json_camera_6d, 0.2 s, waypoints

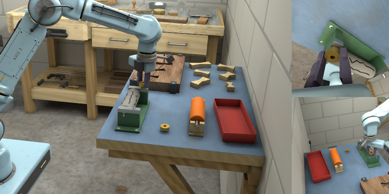R -1 -45 1257, -4 90 43, 62 36 -70, 27. Camera 571, 3 -91 -42
{"arm": {"position": [-0.001, -0.045, 1.257], "rotation": [0.784, -0.236, 0.575, 0.620, 0.359, -0.697], "gripper": 0.027}}

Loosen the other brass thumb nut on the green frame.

{"arm": {"position": [0.002, -0.046, 1.259], "rotation": [0.557, -0.337, 0.759, 0.829, 0.269, -0.490], "gripper": 0.000}}
